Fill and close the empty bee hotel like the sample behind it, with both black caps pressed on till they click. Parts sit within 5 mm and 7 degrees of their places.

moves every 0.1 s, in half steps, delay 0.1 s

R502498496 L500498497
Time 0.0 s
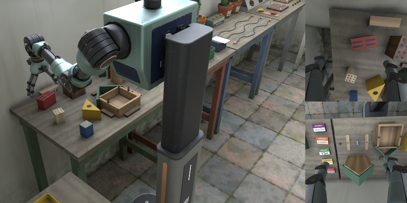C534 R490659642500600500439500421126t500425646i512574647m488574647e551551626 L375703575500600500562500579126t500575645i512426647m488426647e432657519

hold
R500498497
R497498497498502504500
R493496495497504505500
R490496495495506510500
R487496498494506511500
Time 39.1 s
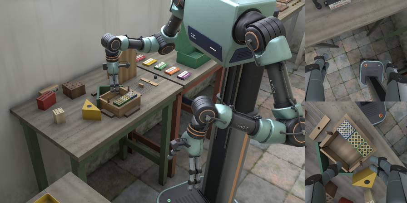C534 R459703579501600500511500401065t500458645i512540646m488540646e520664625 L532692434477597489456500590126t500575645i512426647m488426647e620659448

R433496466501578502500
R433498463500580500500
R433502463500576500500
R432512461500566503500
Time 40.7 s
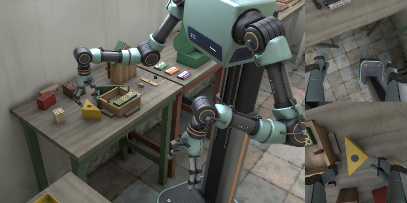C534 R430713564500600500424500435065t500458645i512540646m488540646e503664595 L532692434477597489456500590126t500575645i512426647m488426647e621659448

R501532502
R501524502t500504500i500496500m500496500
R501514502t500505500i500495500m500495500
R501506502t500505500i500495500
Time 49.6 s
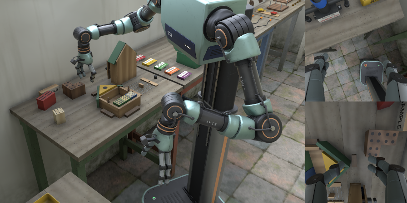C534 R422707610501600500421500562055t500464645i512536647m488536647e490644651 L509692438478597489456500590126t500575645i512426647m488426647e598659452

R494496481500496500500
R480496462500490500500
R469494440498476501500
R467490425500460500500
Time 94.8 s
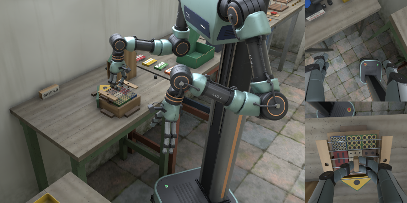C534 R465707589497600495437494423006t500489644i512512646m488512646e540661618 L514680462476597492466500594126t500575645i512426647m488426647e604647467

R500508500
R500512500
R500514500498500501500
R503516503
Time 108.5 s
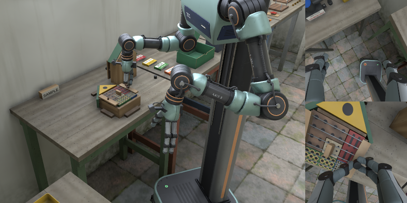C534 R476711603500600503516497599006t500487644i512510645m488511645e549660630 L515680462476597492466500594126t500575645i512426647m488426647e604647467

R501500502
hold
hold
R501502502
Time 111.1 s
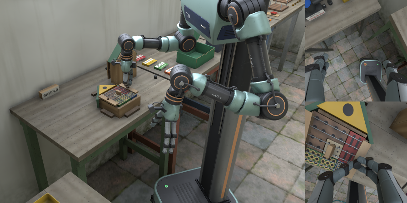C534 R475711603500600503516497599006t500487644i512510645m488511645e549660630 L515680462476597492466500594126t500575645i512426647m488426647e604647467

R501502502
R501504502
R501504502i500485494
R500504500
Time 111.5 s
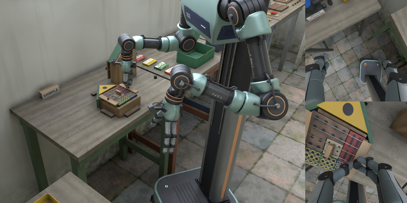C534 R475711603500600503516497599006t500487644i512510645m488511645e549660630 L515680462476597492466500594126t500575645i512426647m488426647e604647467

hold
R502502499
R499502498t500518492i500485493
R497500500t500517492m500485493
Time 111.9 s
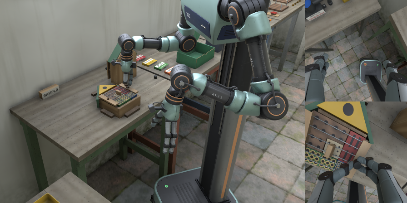C534 R475711602500600503516497599006t500488644i512511645m488511645e549661629 L515680462476597492466500594126t500575645i512426647m488426647e604647467

R496498501
R498500501
R501498504
R502496506
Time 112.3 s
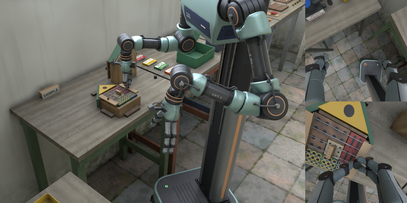C534 R475711602501600503516497599006t500487644i512511645m488511645e548661629 L515680462476597492466500594126t500575645i512426647m488426647e604647467

R502500506
R503504503
R503506503
R504506502
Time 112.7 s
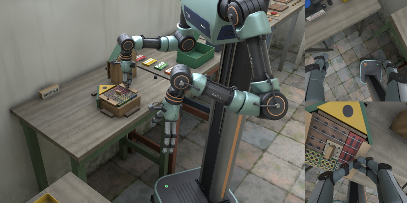C534 R475711603500600503516497599006t500487644i512510645m488510645e548660630 L515680462476597492466500594126t500575645i512426647m488426647e604647467

hold
R506504500
R505502503
hold
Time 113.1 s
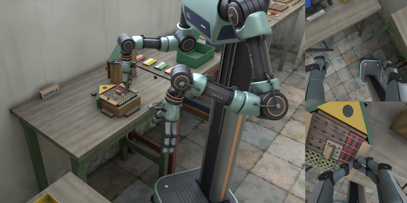C534 R475711603500600503516497599006t500487644i512510645m488510645e548660630 L515680462476597492466500594126t500575645i512426647m488426647e604647467

hold
R503504503
R503506503
hold
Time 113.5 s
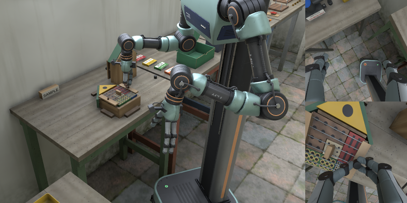C534 R475711603500600503516497599006t500487644i512510645m488510645e548660631 L515680462476597492466500594126t500575645i512426647m488426647e604647467

R507504502
R506502500
R503504500
hold
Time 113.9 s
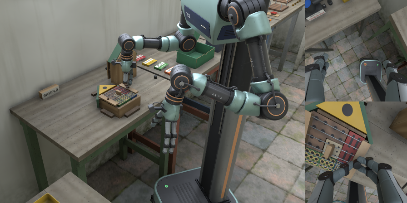C534 R475711603500600503516497599006t500487644i512510645m488510645e549660630 L515680462476597492466500594126t500575645i512426647m488426647e604647467

R501506502
hold
R504504502
R504502499
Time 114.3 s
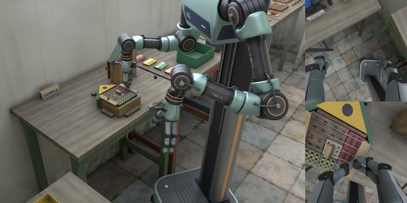C534 R475711603500600503516497599006t500487644i512510645m488510645e548660630 L515680462476597492466500594126t500575645i512426647m488426647e604647467

R503502500
hold
R501504502
R501506502
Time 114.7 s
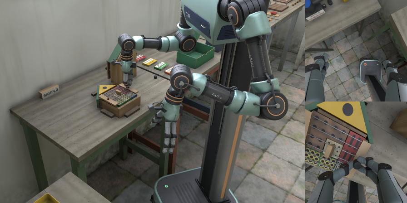C534 R475711603500600503516497599006t500487644i512510645m488510645e549660630 L515680462476597492466500594126t500575645i512426647m488426647e604647467

hold
R504506502
R503504497
R502502499
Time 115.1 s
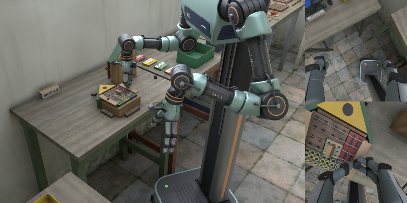C534 R475711603500600503516497599006t500487644i512510645m488510645e549660630 L515680462476597492466500594126t500575645i512426647m488426647e604647467

R501504502
Rt500519491m500486494
R503506503
hold
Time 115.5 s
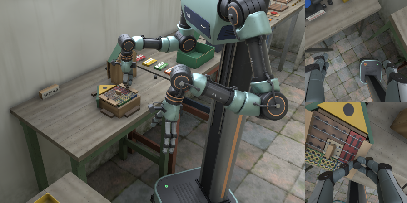C534 R475711602500600503516497599006t500487644i512510645m488510645e549661630 L515680462476597492466500594126t500575645i512426647m488426647e604647467

R501506502
R503504500
hold
hold
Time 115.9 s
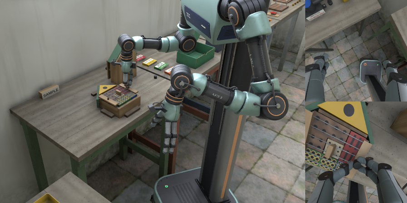C534 R475711602500600503516497599006t500487644i512510645m488510645e549661629 L515680462476597492466500594126t500575645i512426647m488426647e604647467

hold
hold
hold
R501502502
R500502500
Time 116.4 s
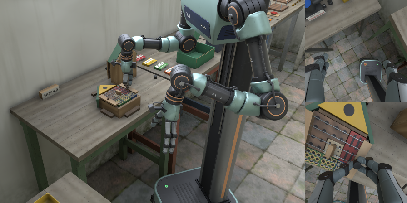C534 R475711602500600503516497599006t500487644i512510645m488510645e549661629 L515680462476597492466500594126t500575645i512426647m488426647e604647467

hold
R498500501
R497500503
hold
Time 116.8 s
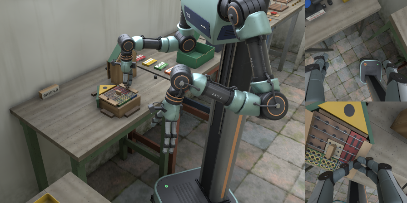C534 R475711602500600503516497599006t500487644i512510645m488510645e548661629 L515680462476597492466500594126t500575645i512426647m488426647e604647467

R498498504
R500498506
R501502504
R501504502
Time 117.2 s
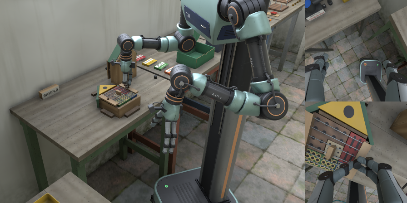C534 R474711602501600503516497599006t500487644i512510645m488510645e548661630 L515680462476597492466500594126t500575645i512426647m488426647e604647467

R503506500
hold
R504504502
R505502503
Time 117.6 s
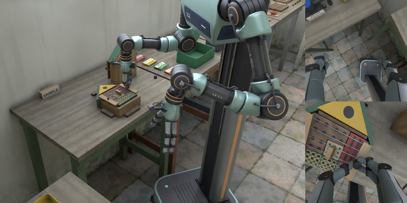C534 R474711603500600503516497599006t500487644i512510645m488510645e548661630 L515680462476597492466500594126t500575645i512426647m488426647e604647467

R503502503
hold
R501504502
hold
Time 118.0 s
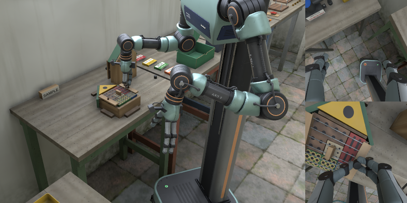C534 R474711603500600503516497599006t500487644i512510645m488510645e548661630 L515680462476597492466500594126t500575645i512426647m488426647e604647467

R501506502
R503506503
R504502505t500518491m500487495
hold
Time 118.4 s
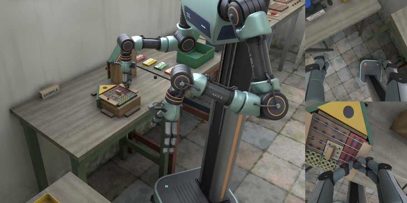C534 R474711603500600503516497599006t500487644i512510645m488510645e548661630 L515680462476597492466500594126t500575645i512426647m488426647e604647467

R503504503
R503506503
hold
R503506503
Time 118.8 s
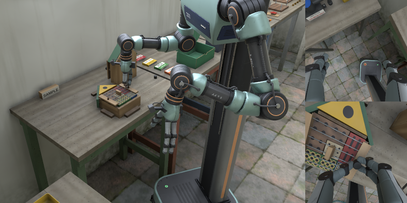C534 R474711603500600503516497599006t500487644i512510645m488510645e548660630 L515680462476597492466500594126t500575645i512426647m488426647e604647467

R505506503
R507502505
R504504505
hold
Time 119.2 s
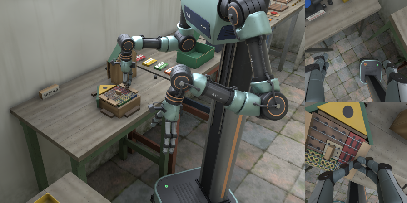C534 R475711603500600503516497599006t500487644i512510645m488510645e548660630 L515680462476597492466500594126t500575645i512426647m488426647e604647467

R503506503
hold
hold
R504504502
R510502502
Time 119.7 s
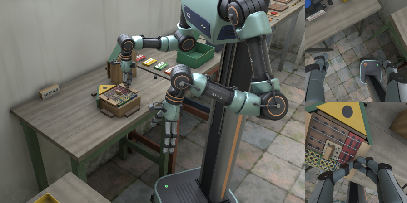C534 R475711603500600503516497599006t500488644i512510645m488511645e548660631 L515680462476597492466500594126t500575645i512426647m488426647e604647467

hold
R508500501
R507500499
R507500499
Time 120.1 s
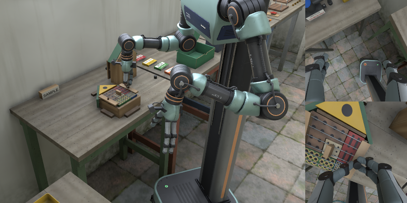C534 R475711603500600503516497599006t500487644i512510645m488511645e549660631 L515680462476597492466500594126t500575645i512426647m488426647e604647467

R504498499
hold
R502500499
R503504500
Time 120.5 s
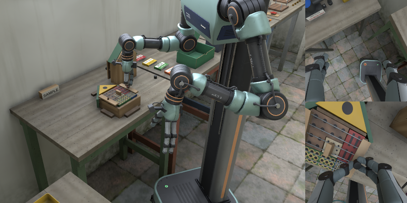C534 R476711603501600503516497599006t500488644i512510645m488511645e549660630 L515680462476597492466500594126t500575645i512426647m488426647e604647467

R501506502
R501506502
R501504502
R501504502
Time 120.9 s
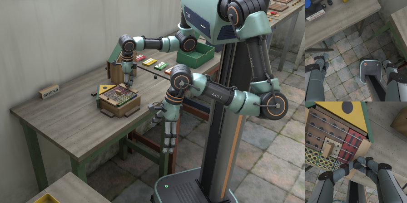C534 R476712603501600503516497599006t500488644i512510645m488511645e550660630 L515680462476597492466500594126t500575645i512426647m488426647e604647467

R501506502
R501506502
R501504502
R501506502
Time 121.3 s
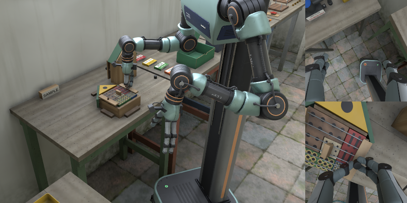C534 R476714603500600503516497599006t500488644i512510645m488511645e550660630 L515680462476597492466500594126t500575645i512426647m488426647e604647467

hold
R503508503t500517492m500485493
R503508503498500501500
R503506503497500500500t500518492i500484492m500484493
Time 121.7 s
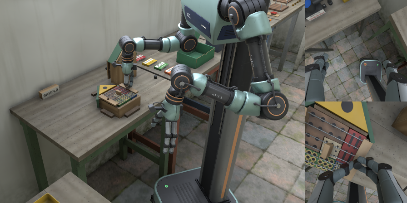C534 R476714603500600503516497599006t500488644i512511645m488511645e550660630 L515680462476597492466500594126t500575645i512426647m488426647e604647467

hold
R501504502499500498500
R501504502497500500500
R501500502500500500500
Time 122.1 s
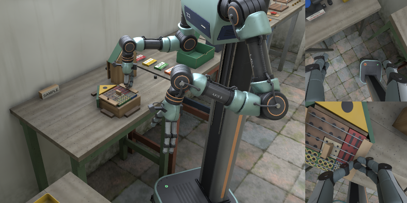C534 R476714603500600501516499599006t500488644i512511645m488511645e550660631 L515680462476597492466500594126t500575645i512426647m488426647e604647467

hold
R500500500
hold
hold
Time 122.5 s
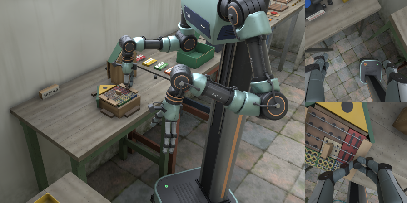C534 R476714603500600502516498599006t500488644i512511645m488511645e550660631 L515680462476597492466500594126t500575645i512426647m488426647e604647467

Rt500513494i500489495m500489495
Rt500504499i500497499m500497499
Rt500499500i500501500m500501500
Rt500498500i500502500m500502500
R501500502t500496500i500503500m500503500
Rt500495500i500504500m500504500
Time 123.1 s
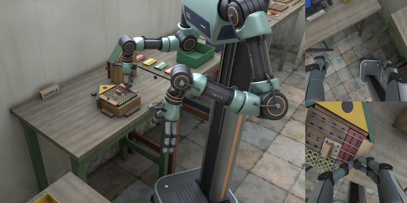C534 R476714603500600502516498599010t500486645i512513645m488513646e550660631 L515680462476597492466500594126t500575645i512426647m488426647e604647467

Rt500494500i500507500m500507500
Rt500495501i500506501m500506501
hold
hold
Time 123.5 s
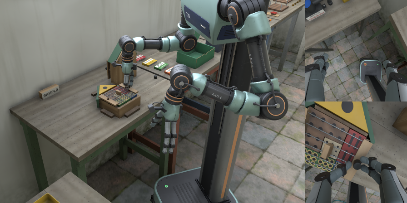C534 R476714603500600502516498599021t500480645i512518645m488519646e550660631 L515680462476597492466500594126t500575645i512426647m488426647e604647467

Ri500502501
hold
R501498502i500502501
R501496502
R501492502i500502501
R503482500
R502474496498500501500i500500499
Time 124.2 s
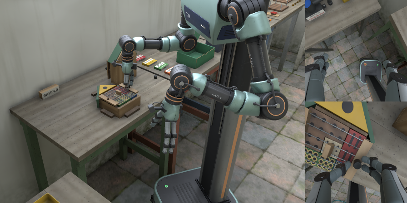C534 R476713603500600502516498599025t500479646i512521647m488520647e550660631 L515680462476597492466500594126t500575645i512426647m488426647e604647467

R499474487i500499500
R499480480497500500500
R499492480
R498502486
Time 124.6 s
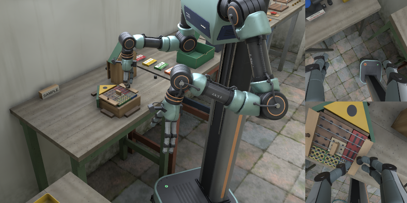C534 R476709600500600501516500599025t500479646i512521647m488520647e549661629 L515680462476597492466500594126t500575645i512426647m488426647e604647467

R500510494
R503514500
R503520500
R503526500i500501500
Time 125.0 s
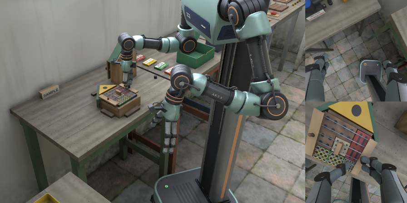C534 R475709598500600501516499599024t500479646i512520646m488520646e549661626 L515680462476597492466500594126t500575645i512426647m488426647e604647467

R503528500
R503530500i500503502m500502502
hold
R502526499m500503504
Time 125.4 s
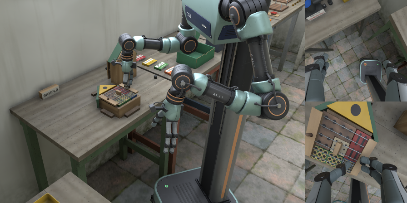C534 R475710598499600502516498599023t500479646i512518644m488519644e549661625 L515680462476597492466500594126t500575645i512426647m488426647e604647467

R502520499i500505504m500504504
R502510499
R500500500i500505504m500504504
R501494502i500505503m500504503
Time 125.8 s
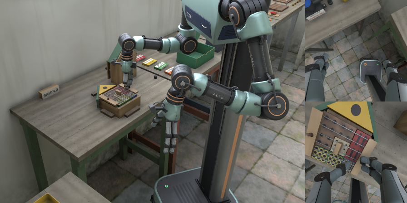C534 R475709598499600502516498599023t500479646i512519646m488519646e549661625 L515680462476597492466500594126t500575645i512426647m488426647e604648467

R503496503i500504502
Ri500502501
Ri500500499m500501500
Ri500499499
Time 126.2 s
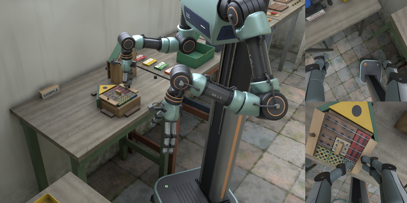C534 R475708598500600500516500599027t500479646i512523648m488522648e549661626 L514680462476597492466500594126t500575645i512426647m488426647e604647466

Rm500500499
Ri500498499
Rm500499499
Rm500499499
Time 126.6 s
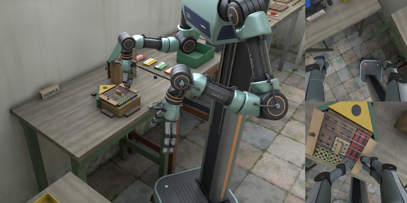C534 R475708598500600500516500599026t500479646i512522647m488522648e549661626 L515680462476597492466500594126t500575645i512426647m488426647e604647467

R501500502m500499499
R501508502
R502518499
R502524499
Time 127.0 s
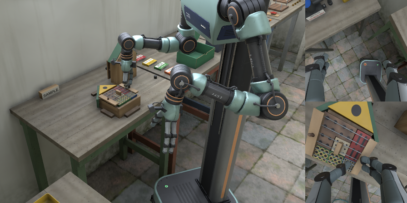C534 R475709598500600500516500599024t500479646i512520646m488520646e549661626 L515680462476597492466500594126t500575645i512426647m488426647e604647467

R502528499m500501501
R501532502497500500500m500501502
R502534499i500502503
R502534499i500503503m500502504
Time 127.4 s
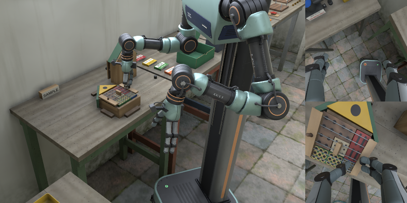C534 R475710599499600501516499599022t500479646i512518644m488519644e549661625 L516680462476597492466500594126t500575645i512426647m488426647e604647467

R500532497i500504504m500503504
R500522497m500504505
R500512497i500506505
R500500497m500505505
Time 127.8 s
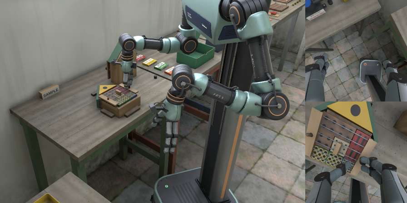C534 R475709598499600502516499599023t500479646i512519645m488519645e549661625 L515680462476597492466500594126t500575645i512426647m488426647e604647467

R500492500i500505504
R501494502i500504502
Ri500501500
R503498503i500498498m500500499
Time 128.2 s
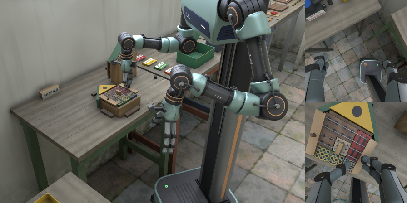C534 R475708598500600500516500599027t500479646i512524649m488523649e549661626 L514680462476597492466500594126t500575645i512426647m488426647e604648466

Ri500497498
Rm500499498
Ri500499499m500498498
R501498502
R504500502
R505506503
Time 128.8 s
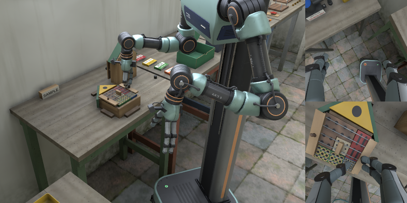C534 R475708598500600500516500599025t500479646i512521647m488521647e549661626 L514680462476597492466500594126t500575645i512426647m488426647e604647466

R504510502
R501514502
R501520502
R501526502
